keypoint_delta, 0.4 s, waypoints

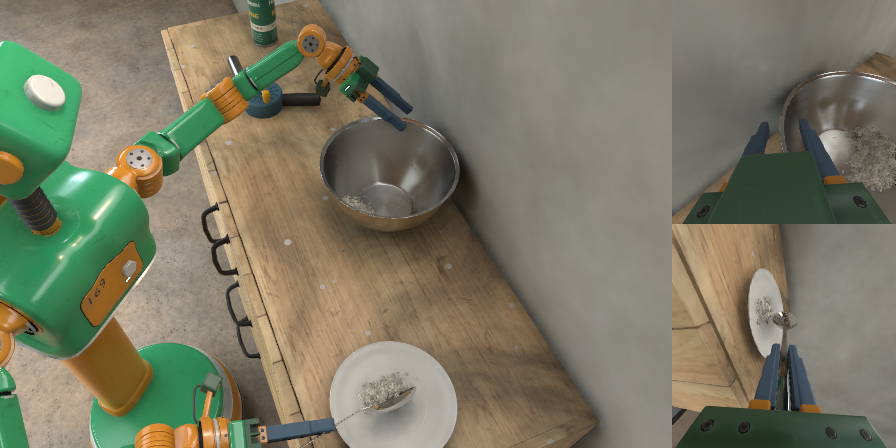R -16 804 246, 94 25 22, 28 -95 -14, 11. L 133 745 831, 78 57 -26, -30 -3 -95, 44. Camera 878, 0 80 60, 100 0 0

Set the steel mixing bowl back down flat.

R500497501505492490498499506 L496469500500499501500499501
